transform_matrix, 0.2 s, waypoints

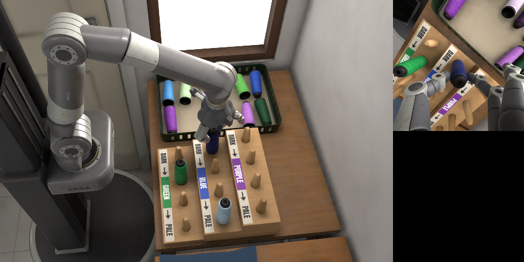R 506 -6 162, -1 8 -100, 80 60 4, 34, tips 0 -30 176, 30 104 172, 0 28 178, -30 103 172. Base. Camera 360 -745 1243, 7 57 -82, 99 -11 1
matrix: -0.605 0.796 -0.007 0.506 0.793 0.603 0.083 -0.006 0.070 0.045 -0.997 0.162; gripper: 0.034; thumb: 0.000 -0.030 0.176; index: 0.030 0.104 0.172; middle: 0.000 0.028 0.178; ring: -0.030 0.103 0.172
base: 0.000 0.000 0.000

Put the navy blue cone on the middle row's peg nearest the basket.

matrix: -0.605 0.796 -0.006 0.506 0.793 0.603 0.083 -0.006 0.070 0.046 -0.996 0.163; gripper: 0.019; thumb: 0.000 -0.028 0.176; middle: 0.000 0.024 0.177; ring: -0.030 0.103 0.171
